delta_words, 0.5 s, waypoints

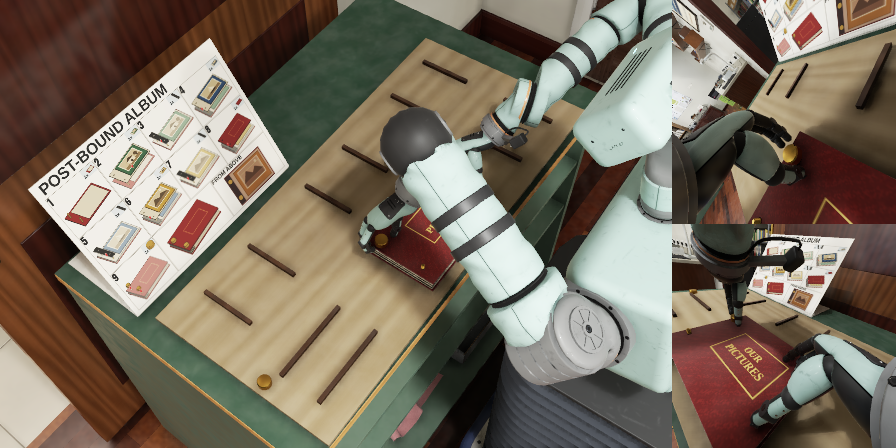R 147 1178 885, -18 82 -55, -96 -1 29, 53, tips 13 -8 104, 13 78 106, 6 36 62. L 7 1174 772, -3 100 -2, 86 3 51, 37, tips 13 -15 105, 20 -64 106, 6 -64 106. Base. Camera 1226, -5 82 57, 100 6 0

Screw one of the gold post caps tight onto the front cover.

R right 1 down 4 away 1 tipright 1 close 2t500500500i497497500m500500500 L left 2 up 1 ccw 50 open 1t500501500i500500500m500500500 B500500500
